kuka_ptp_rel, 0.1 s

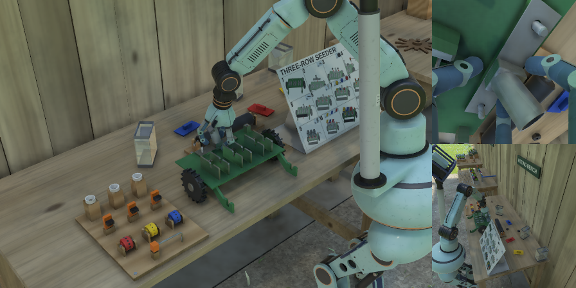R joints -48 29 103 -25 37 66, 369 373 92, 21 1 -98, 98 1 21, 51, tips 0 -33 146, 29 17 146, -30 16 146. Torso joints 264. Base. Camera -803 1301 1054, 66 -52 -55, -64 -77 -4

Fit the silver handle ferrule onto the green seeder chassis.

PTP_REL {A1 -0.07, A2 -1.82, A3 -0.72, A4 1.21, A5 2.36, A6 -1.51}
GRIP(52.6)
